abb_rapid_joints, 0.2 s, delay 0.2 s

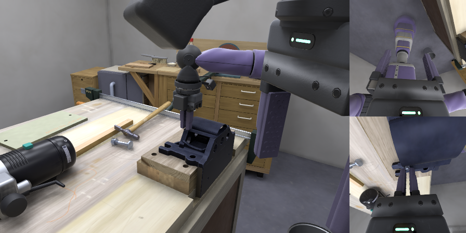R joints 15 78 -6 71 77 -93 122, 273 -489 1040, 0 1 -100, -65 76 1, 7. L joints 103 11 -71 88 -80 112 -100, 328 -14 1221, 0 0 -100, 0 -100 0, 68. Torso joints 479. Camera 442 103 1313, -21 -90 -38, -98 21 3
T_ROB_R: MoveAbsJ [14.9,78.0,-5.7,70.7,76.8,-93.1,121.8], vmax, fine, tool0;
T_ROB_R: g_MoveTo 6.7;
T_ROB_L: MoveAbsJ [102.9,11.4,-70.6,87.8,-79.6,111.6,-99.8], vmax, fine, tool0;
T_ROB_L: g_MoveTo 68.0;
Set_torso [479.3];

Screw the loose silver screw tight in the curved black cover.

T_ROB_R: MoveAbsJ [17.1,75.9,-4.6,68.9,73.5,-95.0,150.6], vmax, fine, tool0;
T_ROB_R: g_MoveTo 10.7;
T_ROB_L: MoveAbsJ [102.9,11.4,-70.5,88.0,-79.6,111.6,-99.7], vmax, fine, tool0;
